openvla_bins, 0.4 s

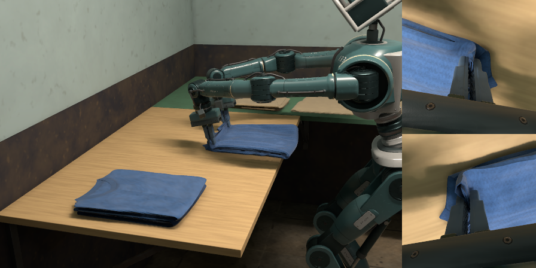R 108 -41 2108, 24 94 26, 92 -14 -36, 5. L 41 28 1914, 25 94 25, -92 15 35, 5. Base. Camera 1489, -3 -94 -33

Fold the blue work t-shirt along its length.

123 128 129 133 123 143 62 122 127 130 134 123 143 63 128 128 128
